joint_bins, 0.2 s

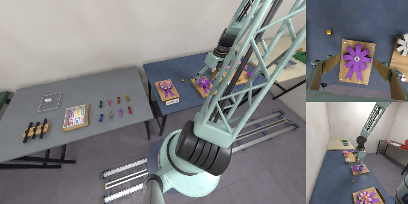R joints 52 35 123 0 23 -43, 418 -496 54, 0 0 -100, -16 -99 0, 138. Torso joints 83. Base. Camera 42 179 689, 49 -24 -84, -44 -90 0

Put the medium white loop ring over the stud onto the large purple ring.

129 122 123 128 139 129 192 128 128 128 128
